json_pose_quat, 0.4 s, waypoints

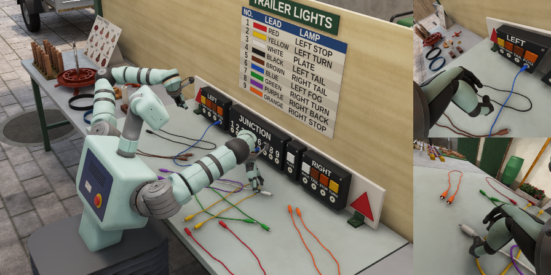R 602 -163 824, 30 -38 -87, -79 -62 0, 21, tips 13 15 90, 14 62 91, 5 37 62. L 540 313 992, 33 -30 -90, -16 -95 26, 12, tips 15 -22 90, 14 -57 91, 5 -37 62. Base. Camera -392 -1303 1918, 47 73 -50, 84 -54 0
{"right": {"position": [0.602, -0.163, 0.824], "rotation": [0.110, 0.871, -0.423, 0.225], "gripper": 0.021, "thumb": [0.013, 0.015, 0.090], "index": [0.014, 0.062, 0.091], "middle": [0.005, 0.037, 0.062]}, "left": {"position": [0.540, 0.313, 0.992], "rotation": [0.144, 0.972, -0.057, 0.177], "gripper": 0.012, "thumb": [0.015, -0.022, 0.090], "index": [0.014, -0.057, 0.091], "middle": [0.005, -0.037, 0.062]}, "base": [0.000, 0.000, 0.000]}

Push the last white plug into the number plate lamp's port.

{"right": {"position": [0.604, -0.165, 0.820], "rotation": [0.106, 0.872, -0.424, 0.222], "gripper": 0.023, "thumb": [0.014, 0.016, 0.091], "index": [0.013, 0.062, 0.091]}, "left": {"rotation": [0.143, 0.971, -0.056, 0.182], "index": [0.014, -0.056, 0.091], "middle": [0.005, -0.037, 0.063]}, "base": [0.000, -0.001, 0.000]}
